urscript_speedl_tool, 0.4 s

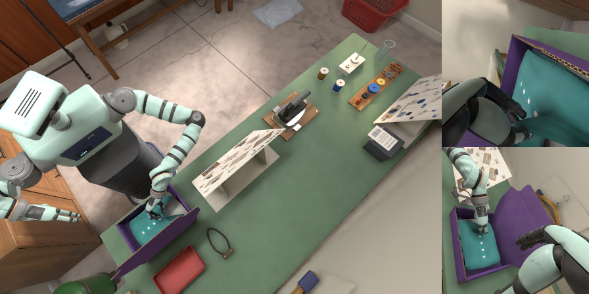R -564 759 61, 5 100 -1, 97 -6 -23, 81, tips 13 -10 103, 18 89 104, 3 90 105. L -318 1004 79, 25 86 -44, 76 11 64, 13, tips 12 -22 104, 17 -47 106, 3 -48 105. Base. Camera 1078, -4 93 36, 100 5 0

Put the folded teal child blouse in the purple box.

speedl(in_tool([0.000, 0.000, 0.000, 0.00, 0.00, 0.00]), a=5) # right
rq_move(0) # right
set_thumb([0.000, 0.000, 0.000]) # right
set_index([0.000, 0.000, 0.000]) # right
set_middle([0.000, 0.000, 0.000]) # right
speedl(in_tool([0.000, 0.000, 0.000, 0.00, 0.00, 0.00]), a=5) # left
rq_move(193) # left
set_thumb([0.002, 0.012, 0.001]) # left
set_index([0.000, -0.015, 0.001]) # left
set_middle([0.000, -0.012, 0.001]) # left
set_base([0.000, 0.000, 0.000])
